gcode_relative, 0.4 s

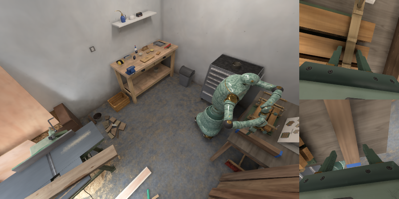R 407 -331 930, 0 0 -100, -1 -100 0, 75. L 470 -97 932, 37 0 -93, -1 -100 0, 41. Base. Camera 156 -1453 2236, -51 41 -75, 69 72 -8

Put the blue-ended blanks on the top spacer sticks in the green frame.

T2 G91 G1 X0.0 Y0.5 Z10.3 A0.0 B0.0 C0.0 S45.9
